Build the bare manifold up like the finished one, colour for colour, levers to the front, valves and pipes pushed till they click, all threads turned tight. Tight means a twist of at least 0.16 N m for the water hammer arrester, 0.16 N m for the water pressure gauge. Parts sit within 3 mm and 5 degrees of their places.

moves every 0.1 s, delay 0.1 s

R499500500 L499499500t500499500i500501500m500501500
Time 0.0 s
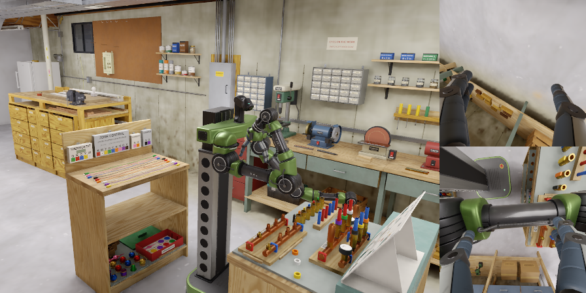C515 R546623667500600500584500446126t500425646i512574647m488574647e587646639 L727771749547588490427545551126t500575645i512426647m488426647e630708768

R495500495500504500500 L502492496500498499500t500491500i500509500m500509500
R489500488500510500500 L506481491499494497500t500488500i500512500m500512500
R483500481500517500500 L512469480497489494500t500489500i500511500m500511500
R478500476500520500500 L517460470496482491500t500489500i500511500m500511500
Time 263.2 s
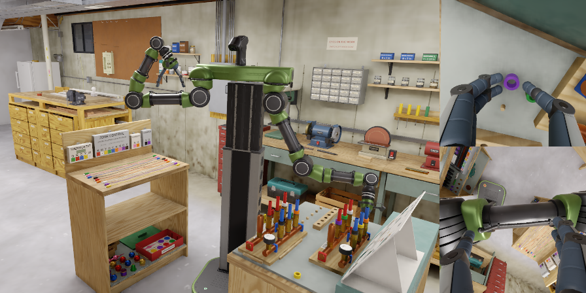C515 R429541738500600500400500496126t500425646i512574647m488574647e378564738 L688705639500600500458500409029t500523646i512477646m488477647e616640685

Lt500493497i500505498m500505498
Lt500490496i500508498m500508498
Li500508498
L500498501m500507498
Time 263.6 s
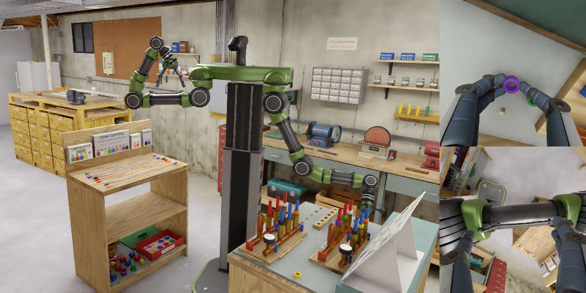C515 R429541738500600500400500496126t500425646i512574647m488574647e378564738 L688706639500600500458500409019t500518644i512481646m488482646e616640685

L497486501500501500500
L493472501
L480460502500502500500
L465457503500503500500
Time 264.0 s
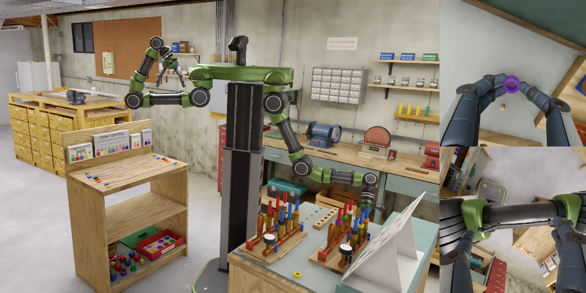C515 R429541738500600500400500496126t500425646i512574647m488574647e378564738 L687703639500600500457500410018t500518644i512482646m488483646e615640685

L450462504500503500500
L442468505500503500500
L438473504500503501500
L437475502500504501500
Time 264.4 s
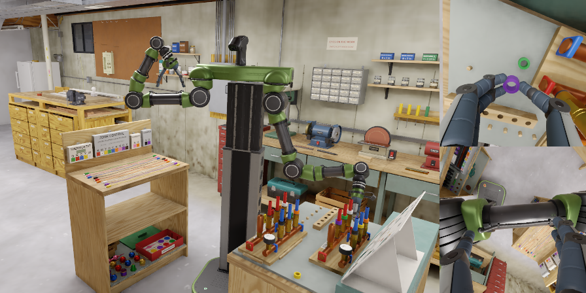C515 R429541738500600500400500496126t500425646i512574647m488574647e378564738 L673689640501600500455501411018t500518644i512482646m488483646e602646689

L438476500500504501500
L438477497500504501500
L438477495500503501500
L438477493500503501500
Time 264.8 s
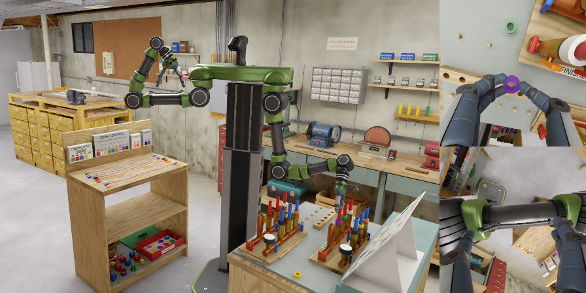C515 R429541738500600500400500496126t500425646i512574647m488574647e378564738 L651680641501600500451500413018t500518644i512482646m488483646e586649694

L439476491500503501500
L440476489500503501500
L441476487500503501500
L441476485500503501500
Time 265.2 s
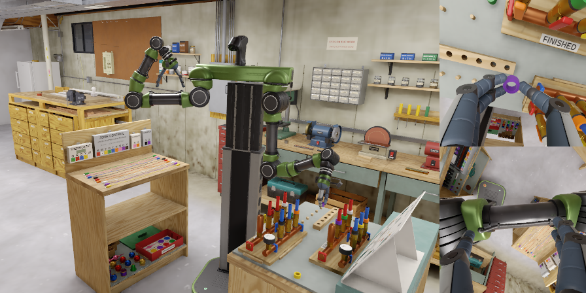C515 R429541738500600500400500496126t500425646i512574647m488574647e378564738 L629672639501600500447501415018t500518644i512482646m488483646e574650701

L442476482500504501500
L443476480500504501500
L444476477499504501500i500508497
L444476475499503501500
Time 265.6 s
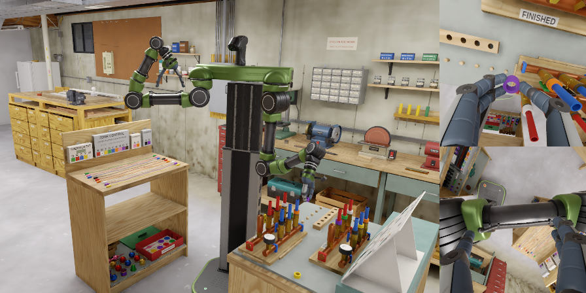C515 R429541738500600500400500496126t500425646i512574647m488574647e378564738 L608663634501600501444501417018t500518644i512482646m488483646e570650706

L445476473499503501500
L446476472500503501500
L447477469500503501500
L447477468500503501500
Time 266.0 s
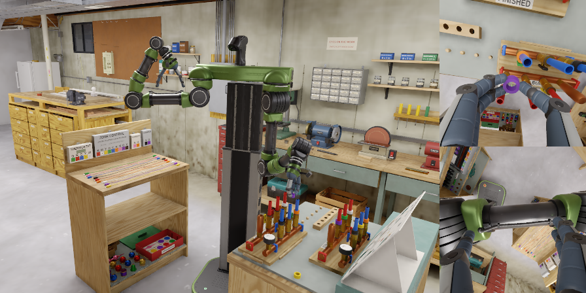C515 R429541738500600500400500496126t500425646i512574647m488574647e378564738 L588655625501600501441501420018t500518644i512482646m488483646e573650704

L447480466499503501500
L450485467499504501500
L461501474
L475515483500502501500
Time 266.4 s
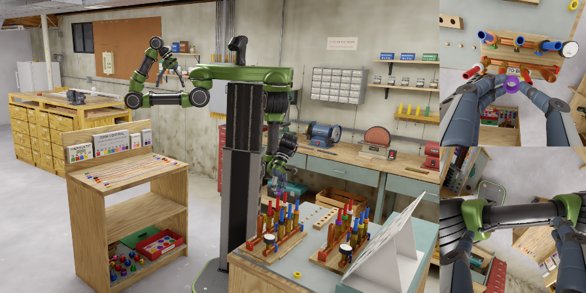C515 R429541738500600500400500496126t500425646i512574647m488574647e378564738 L568648615501600500438501422018t500518644i512482646m488483646e575650692

L489519493
L497513498
hold
hold
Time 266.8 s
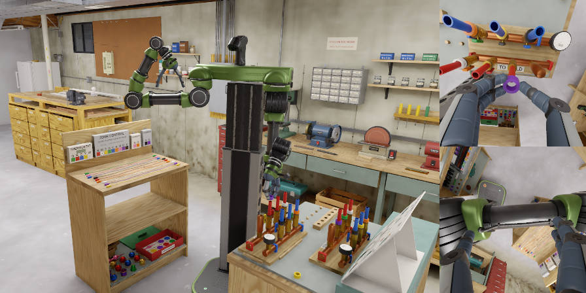C515 R429541738501600500400501496126t500425646i512574647m488574647e378564738 L561653610501600501436501423018t500518644i512482646m488483646e575650691

L502500500
hold
hold
hold
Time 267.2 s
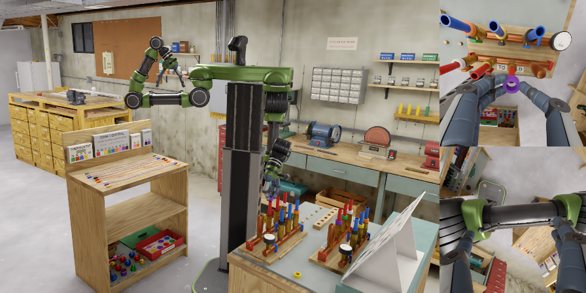C515 R429541738500600500400500496126t500425646i512574647m488574647e378564738 L561653610500600501436501423018t500518644i512482646m488483646e575650692

hold
hold
L503499501
hold
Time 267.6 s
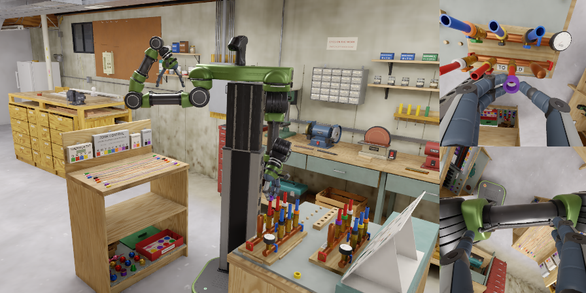C515 R429541738501600500400501496126t500425646i512574647m488574647e378564738 L561653610500600500436501423018t500518644i512482646m488483646e575650692

hold
hold
L501502501501500500500
L501504501502500500500
L501509501
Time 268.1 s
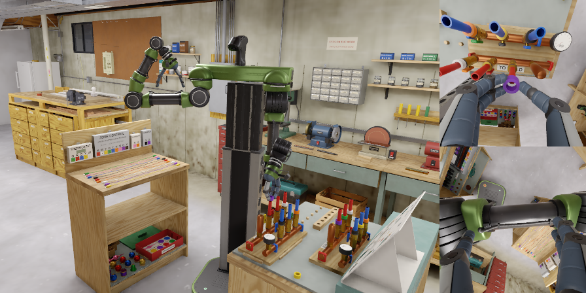C515 R429541738501600500400500496126t500425646i512574647m488574647e378564738 L562653610500600501436501423018t500518644i512482646m488483646e575650692

L502513501
L502520501
L502527501
L501534501t500493498m500507497
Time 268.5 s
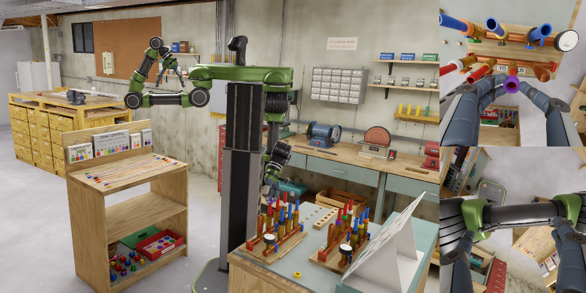C515 R429541738501600500400500496126t500425646i512574647m488574647e378564738 L562659610500600502436502423018t500518644i512482646m488483646e575650694

L501536501
L501531501
L502522501
L502512500
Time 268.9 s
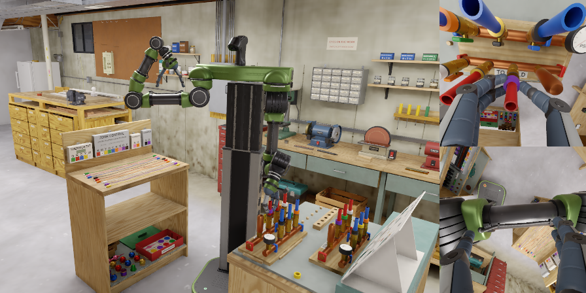C515 R429541738501600500400500496126t500425646i512574647m488574647e378564738 L562670610501600503436502423018t500518645i512483646m488483646e575650700

hold
hold
L501500501
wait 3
L501499501t500496499i500504499m500503499
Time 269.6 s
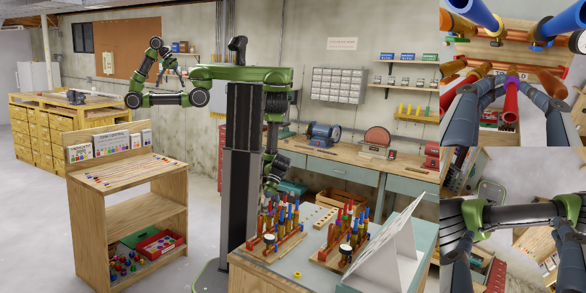C515 R429541738501600500400500496126t500425646i512574647m488574647e378564738 L562672610501600502436502423018t500518645i512483646m488483646e575650702

L501496500t500500501i500501500m500501500
L501484500t500502500i500498500m500498500
L502469500t500503500i500497500m500497500
L503452499500499500500t500503499i500496500m500496500
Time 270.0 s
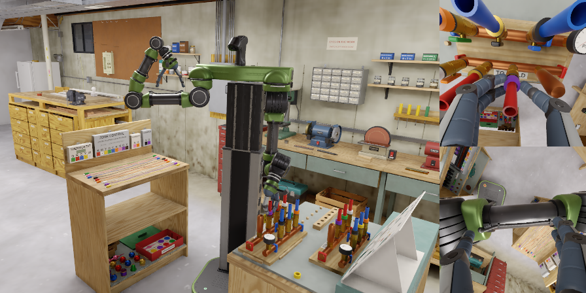C515 R429541738501600500400500496126t500425646i512574647m488574647e378564738 L562669610500600502436502423021t500520646i512481646m488482646e575650701

L506444495500497501500t500506500i500494500m500493500
L516450482500495500500
L527465469500493500500
L536489458500493500500t500502500i500498500
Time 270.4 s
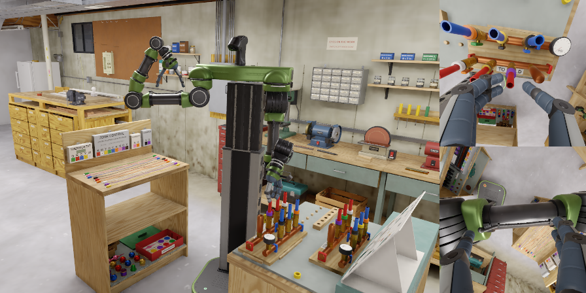C515 R429541739501600500400501496126t500425646i512574647m488574647e378564738 L564652607500600502439502421032t500525645i512476646m488476646e575650690

L539508452500492500500
L537521449500492500500i500499501m500499501
L533526448499492499500
L528528446499493499500
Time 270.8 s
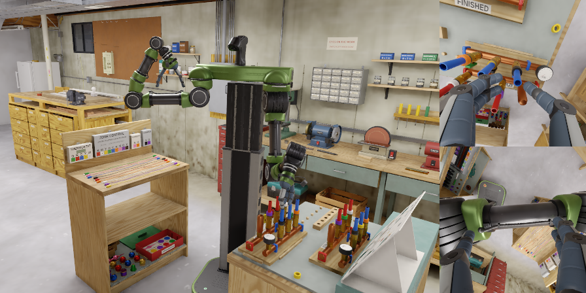C515 R429541738500600500400500496126t500425646i512574647m488574647e378564738 L576654589500600503447502415035t500527645i512474646m488474646e578647675

L523528444498493499500
L517528441498493500500
L512528440498492500500
L507530440498492500500
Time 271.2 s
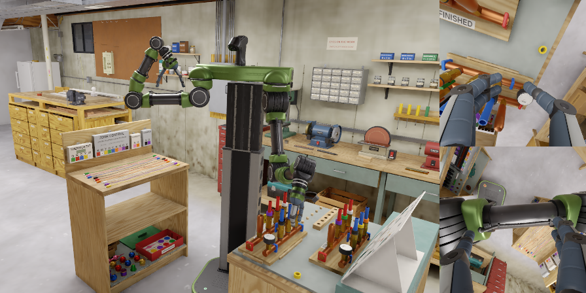C515 R429541738500600500400500496126t500425646i512574647m488574647e378564738 L583664569500600502455502411036t500527645i512474647m488474647e580643664

L503533442498493499500
L501541449498493499500
L500548457498493499500
L499557471498493499500
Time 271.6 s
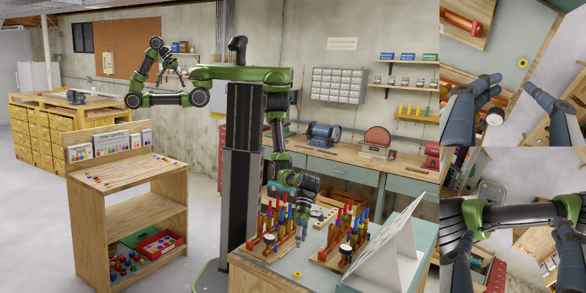C515 R429541738500600500400500496126t500425646i512574647m488574647e378564738 L583676549500600501463501407036t500527645i512474647m488474647e581636651

L499561482498493500500
L500558493
L500548498
L500532501
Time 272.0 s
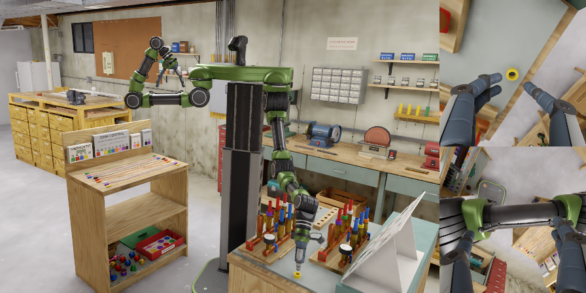C515 R429541738500600500400500496126t500425646i512574647m488574647e378564739 L583696542500600501469500405036t500527645i512474647m488474647e580632645

L500517502
hold
hold
hold
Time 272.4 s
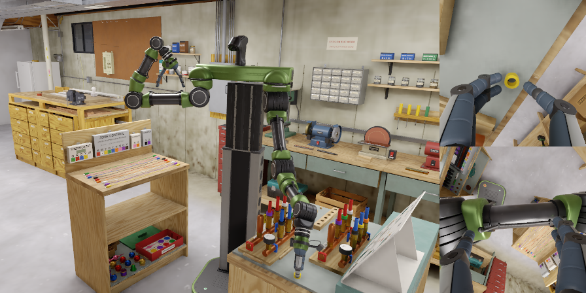C515 R429541738500600500400500496126t500425646i512574647m488574647e378564738 L583702543500600500470500405036t500527645i512474647m488474647e580632645

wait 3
L500500500
hold
hold
L500499501
hold
hold
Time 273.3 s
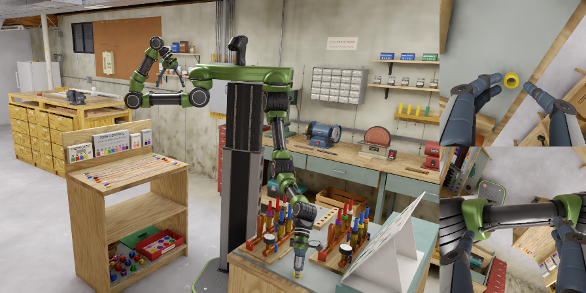C515 R429541738500600500400500496126t500425646i512574647m488574647e378564738 L583702542500600500470500405036t500527645i512474647m488474647e580632644

L501507501t500496500i500505500m500505500
L500514501501500500500t500489500i500512500m500512500
L500514501t500497499i500503499m500503499
L500507501t500498500i500503499m500503499
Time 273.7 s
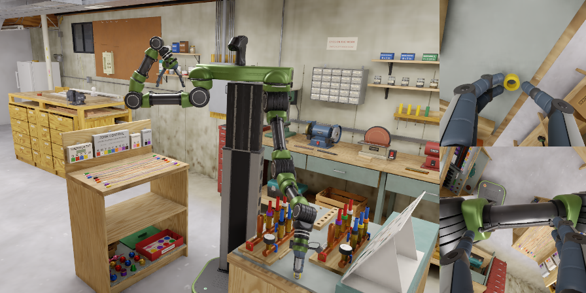C515 R429541738500600500400500496126t500425646i512574647m488574647e378564738 L583705543500600500470500405024t500521645i512480647m488480647e580632644

Lt500499500i500502499m500502499
Lt500494499i500506499m500506499
Lt500490497i500509498m500508498
L501497501t500489497i500509498m500509498
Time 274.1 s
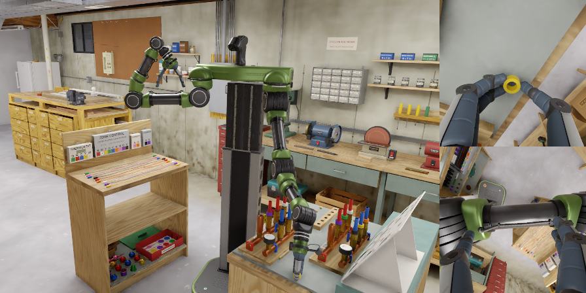C515 R429541738500600500400500496126t500425646i512574647m488574647e378564738 L582706543500600501470501405021t500520645i512482646m488482646e580631643

L501486503
L501473506t500490497
L501460516i500508497
L500454528
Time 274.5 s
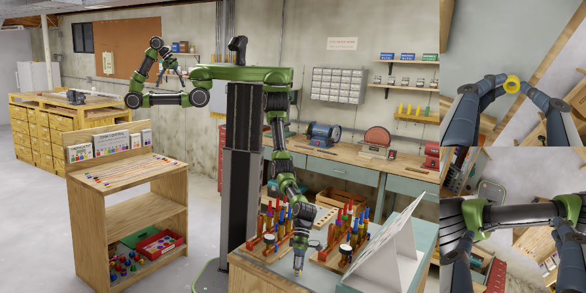C515 R429541738500600500400500496126t500425646i512574647m488574647e378564738 L582701544500600500470500405019t500519645i512483647m488483646e580632645

L500453539
L500455546
L500457548
L500458549
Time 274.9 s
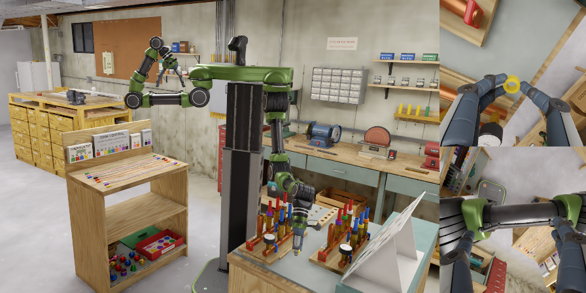C515 R429541738500600500400500496126t500425646i512574647m488574647e378564738 L583685557500600500470500405019t500519645i512483646m488483646e579640657

L500458548
L500458548
L500458548
L500458549501500500500
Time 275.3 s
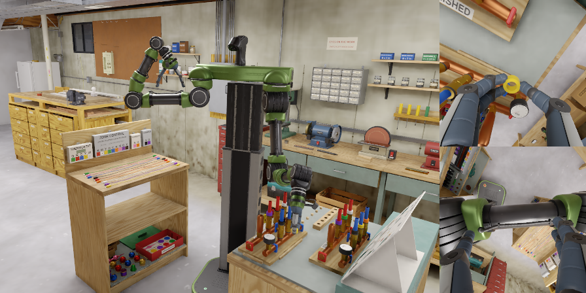C515 R429541738500600500400500496126t500425646i512574647m488574647e378564738 L583670573500600500470500405019t500519645i512483646m488483646e579645669

L500458549
L500458549
L500460549
L500466548
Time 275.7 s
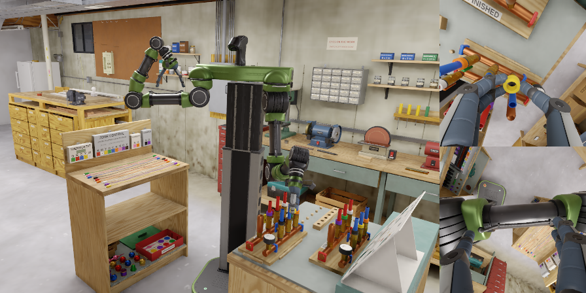C515 R429541738500600500400500496126t500425646i512574647m488574647e378564738 L583656590500600500470500405019t500519645i512483646m488483646e578647677

L500485539
L501504527
L501513514
L501511506
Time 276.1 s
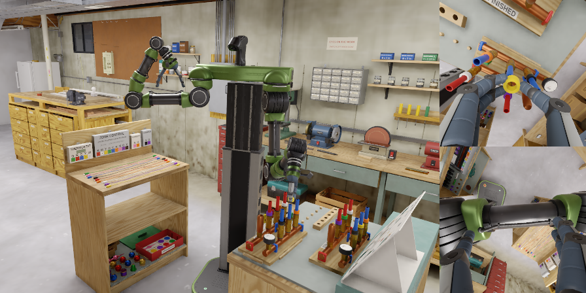C515 R429541738500600500400500496126t500425646i512574647m488574647e378564738 L583651603500600500470500405019t500519645i512483646m488483646e578649685

hold
hold
hold
hold
L502502500501500500500
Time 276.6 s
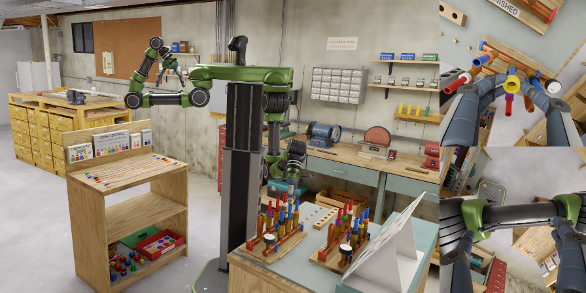C515 R429541738501600500400500496126t500425646i512574647m488574647e378564738 L583653603500600501470501405019t500519645i512483646m488483646e577649687

L503505500502500501500
L502509500
L502513500
L501520501501500500500
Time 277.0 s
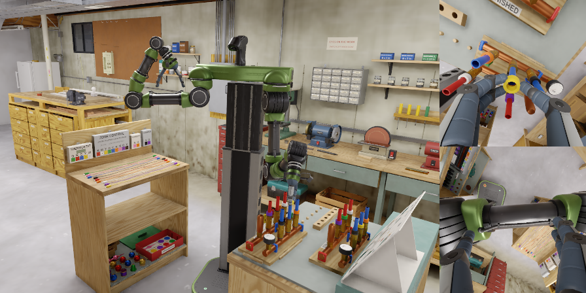C515 R429541738500600500400500496126t500425646i512574647m488574647e378564738 L584655603500600502470502405019t500519645i512483646m488483646e577649687

L501528501
L501534501
L501536501
L501531501
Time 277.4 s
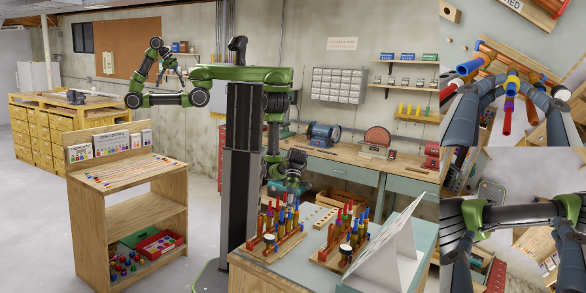C515 R429541738501600500400500496126t500425646i512574647m488574647e378564738 L584665603500600503470503405019t500519645i512483646m488483646e576650692

L501522501
L502512501
hold
hold
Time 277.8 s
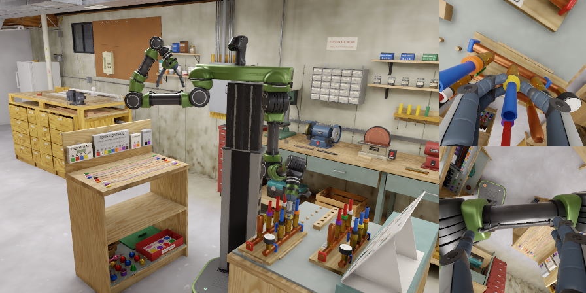C515 R429541738500600500400500496126t500425646i512574647m488574647e378564738 L584672603500600503470503405019t500519645i512483646m488483646e576650696

hold
L501499500t500493498i500506498m500507498
L501496500t500498499i500502499m500502499
L501484500t500501500i500499500m500499500
L502470501500499500500t500502500i500498500m500498500
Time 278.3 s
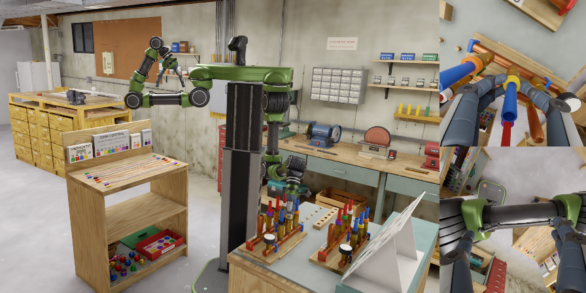C515 R429541738500600500400500496126t500425646i512574647m488574647e378564738 L584672603500600503470503405020t500520645i512482646m488482646e576650696

L506455502499496500500t500503500i500497500m500496500
L514446505499492500500t500504500i500496500m500496500
L528450510500489500500t500506500i500493500m500494500
L543460515500487500500m500495500
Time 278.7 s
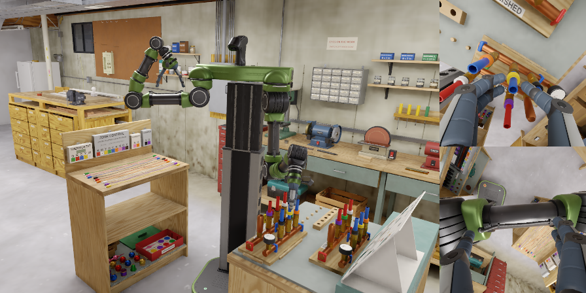C515 R429541738501600500400501496126t500425646i512574647m488574647e378564738 L586656604500600502475502403027t500523645i512479646m488478647e577650690

L554478519500487500500t500503500
L561491521500487500500
L563500523500488500500
L564503523500488499500
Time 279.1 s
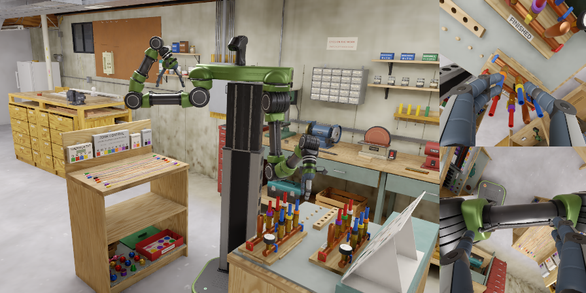C515 R429541738501600500400501496126t500425646i512574647m488574647e378564738 L605649609499600502491502400036t500527645i512474646m488474647e581649686

L563504522500488499500
L563504522500488499500
L563503522500487499500
L564504522500487499500
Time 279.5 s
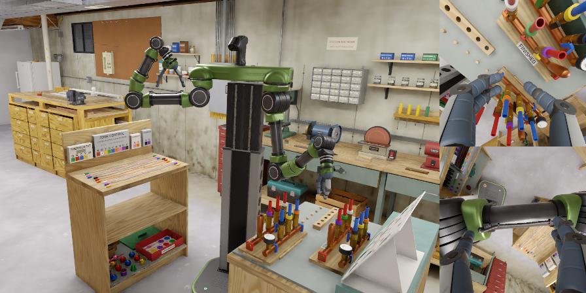C515 R429541738501600500400501496126t500425646i512574647m488574647e378564738 L627650616499600501505501400036t500527645i512474646m488474647e585649686

L564504522500487499500
L564504522500488499500
L563504522500488499500
L563504522500488499500
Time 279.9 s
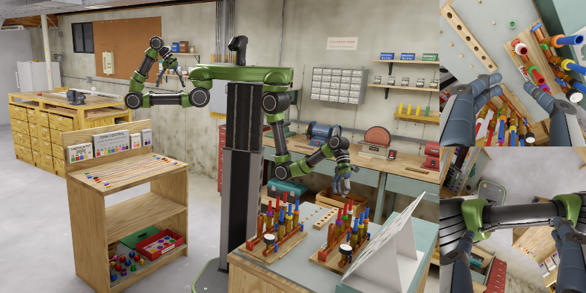C515 R429541738501600500400501496126t500425646i512574647m488574647e378564738 L649651623499600501521501402036t500527645i512474646m488474647e593647684

L562509522500488499500
L559517521500488499500
L549531518500488499500
L538544514500488499500
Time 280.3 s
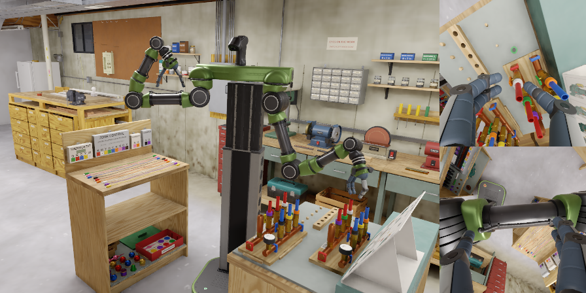C515 R429541738500600500400500496126t500425646i512574647m488574647e378564738 L671655629499600501535501406036t500527645i512474646m488474647e602645683

L523556509500490499500
L511563505500492499500
L503564502
L499562501
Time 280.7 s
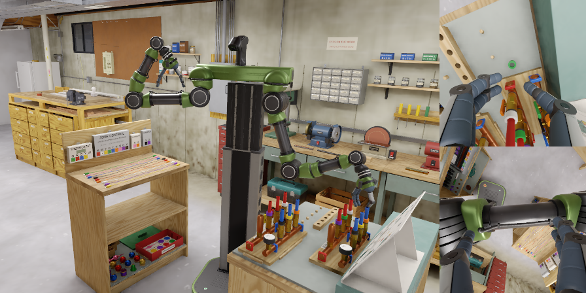C515 R429541738500600500400500496126t500425646i512574647m488574647e378564738 L679674631499600501545501411036t500527645i512474646m488474647e601646686

L499554501
L499547501
L500541500499500499500
L500538501
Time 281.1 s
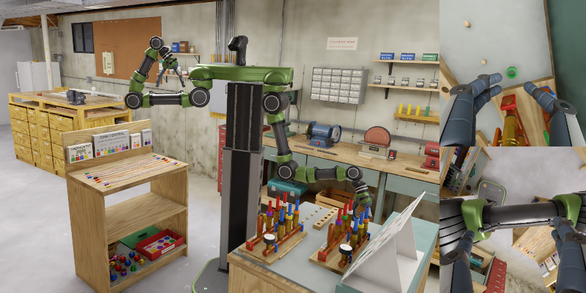C515 R429541738500600500400500496126t500425646i512574647m488574647e378564738 L679693632500600501546501411036t500527645i512474646m488474647e596647688

L500528501
L501516501
hold
hold
